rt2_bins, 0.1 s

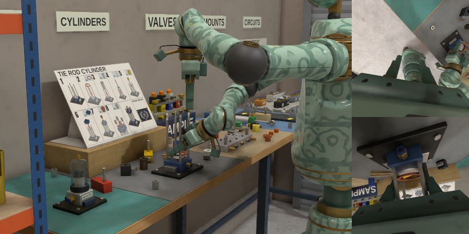R 528 -12 73, 75 -24 -62, 31 95 1, 61. L 426 264 286, 1 0 -100, 24 -97 1, 44. Base. Camera 134 1518 506, 25 -95 -20, -97 -26 0

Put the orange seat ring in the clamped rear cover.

0 128 128 125 128 128 128 117 128 128 128 128 128 128 153 128 128 128
